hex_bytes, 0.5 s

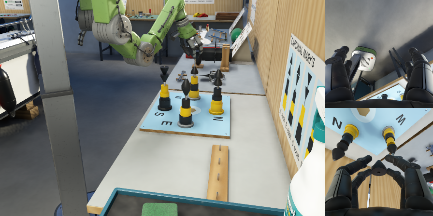R 147 321 1401, 37 91 20, -49 1 87, 28, tips 18 -22 146, 18 22 146, -18 24 147, -18 -24 147. L -434 342 1812, 0 100 0, 81 0 59, 126, tips 18 74 147, 18 -74 147, -18 -74 147, -18 74 147. Base. Camera 598, -1 40 92, 100 1 0

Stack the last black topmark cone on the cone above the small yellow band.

6F7A398B877A7FE6B9C688008008008008008008007E67F480081C7F3801805801800800800000800800800800800800800800800800800800800800800
